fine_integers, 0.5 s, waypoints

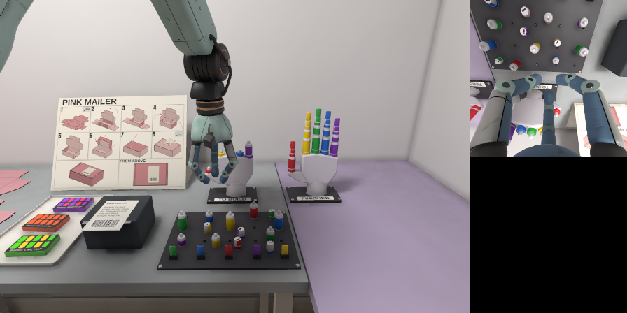R 469 75 124, 1 0 -100, -4 100 0, 27, tips 0 -22 147, 19 11 146, -19 11 146. Base. Camera -16 -276 400, 80 48 -36, 51 -86 -3
46883,7509,12442,-631,31290,5,2723,0,-2163,14668,1850,1125,14631,-1865,1082,14644,0,0,0

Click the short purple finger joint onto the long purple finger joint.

35002,8636,5676,5738,30854,53,2716,0,-2180,14672,1817,1090,14631,-1828,1094,14662,-22,-1,0
